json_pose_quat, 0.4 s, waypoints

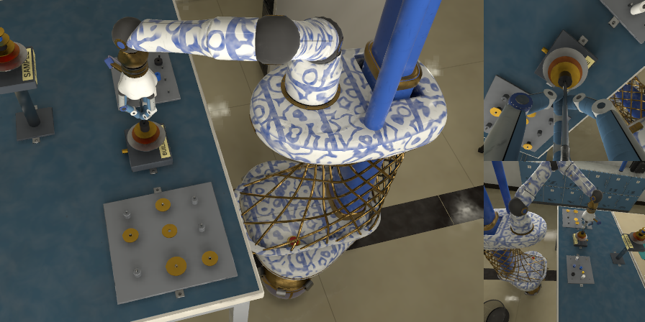R 510 18 959, 1 0 -100, -99 -13 -1, 2, tips 0 -10 146, -3 8 142, -8 -2 145. Base. Camera 525 939 2028, -17 -55 -82, -97 25 3
{"arm": {"position": [0.510, 0.018, 0.959], "rotation": [0.003, -0.753, 0.658, -0.003], "gripper": 0.002, "thumb": [0.000, -0.010, 0.146], "index": [-0.003, 0.008, 0.142], "middle": [-0.008, -0.002, 0.145]}, "base": [0.000, 0.000, 0.000]}

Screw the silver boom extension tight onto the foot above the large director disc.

{"arm": {"position": [0.510, 0.016, 0.958], "rotation": [0.003, -0.744, 0.669, -0.003], "gripper": 0.010, "thumb": [0.000, -0.014, 0.146], "index": [0.006, 0.009, 0.143], "middle": [-0.013, 0.001, 0.145]}}
